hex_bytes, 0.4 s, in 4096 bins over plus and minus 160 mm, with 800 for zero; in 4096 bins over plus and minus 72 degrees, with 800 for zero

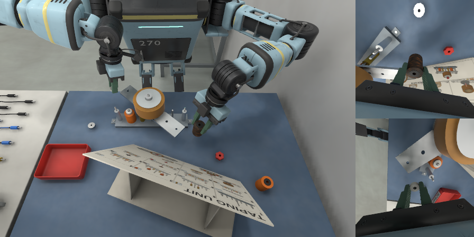R -222 506 458, -19 98 -10, 48 0 -88, 22. L 97 539 316, -26 95 -20, 62 1 -79, 37. Base. Camera 652, 3 84 54, 100 -4 0

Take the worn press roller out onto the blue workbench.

800800800800800800FFF8DB821A76800800800C0F800800800
